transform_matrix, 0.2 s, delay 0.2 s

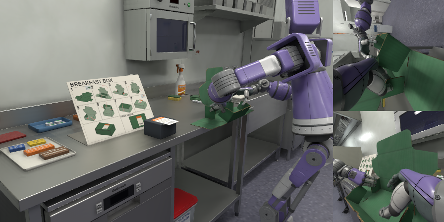R 384 -79 993, -6 76 -65, 90 32 30, 62, tips 15 9 124, 21 85 125, 4 86 125, -12 86 122. L 451 97 959, 77 -15 -62, 18 98 -1, 0, tips 15 -41 123, 22 -53 126, 4 -52 125, -12 -51 121. Base. Camera -329 1393 1344, 64 -73 -26, -75 -66 1
right matrix: -0.435 0.899 -0.058 0.384 0.568 0.324 0.757 -0.079 0.699 0.296 -0.651 0.993; gripper: 0.062; thumb: 0.015 0.009 0.124; index: 0.021 0.085 0.125; middle: 0.004 0.086 0.125; ring: -0.012 0.086 0.122
left matrix: -0.609 0.179 0.773 0.451 0.104 0.984 -0.145 0.097 -0.786 -0.008 -0.618 0.959; gripper: 0.000; thumb: 0.015 -0.041 0.123; index: 0.022 -0.053 0.126; middle: 0.004 -0.052 0.125; ring: -0.012 -0.051 0.121
base: 0.000 0.000 0.000

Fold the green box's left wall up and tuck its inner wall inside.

right matrix: -0.328 0.944 -0.017 0.383 0.369 0.144 0.918 -0.098 0.869 0.295 -0.396 1.005; gripper: 0.063; thumb: 0.015 0.008 0.124
left matrix: -0.610 0.175 0.772 0.452 0.105 0.984 -0.140 0.098 -0.785 -0.004 -0.619 0.957; thumb: 0.020 -0.077 0.103; index: 0.018 -0.027 0.112; middle: 0.004 -0.041 0.119; ring: -0.012 -0.048 0.120
